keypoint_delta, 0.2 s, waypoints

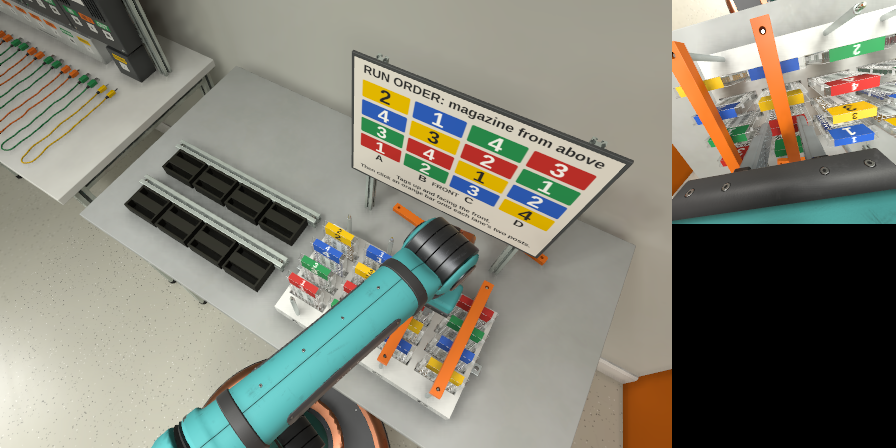R 125 734 230, 1 100 2, -85 0 53, 36. Base. Camera 905, -3 88 48, 100 3 0

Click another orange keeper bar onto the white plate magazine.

R539481488514499550501491545
